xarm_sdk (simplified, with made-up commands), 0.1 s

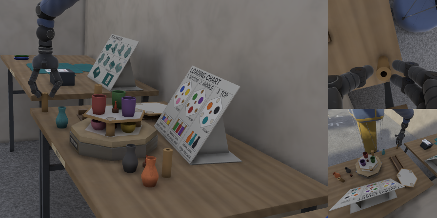R 478 279 86, -1 0 -100, -95 31 0, 33, tips 0 -28 177, 15 28 178, -15 27 178. Base. Camera 151 -1544 507, 44 86 -25, 90 -44 7
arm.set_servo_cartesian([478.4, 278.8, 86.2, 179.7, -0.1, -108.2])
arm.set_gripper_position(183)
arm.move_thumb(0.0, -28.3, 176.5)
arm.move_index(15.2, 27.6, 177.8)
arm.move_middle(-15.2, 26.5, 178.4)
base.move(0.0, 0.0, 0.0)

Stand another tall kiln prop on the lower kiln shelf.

arm.set_servo_cartesian([477.2, 278.9, 79.3, 179.8, 0.1, -108.1])
arm.set_gripper_position(85)
arm.move_thumb(0.0, -19.8, 176.5)
arm.move_index(15.2, 19.9, 177.8)
arm.move_middle(-15.2, 18.1, 178.3)
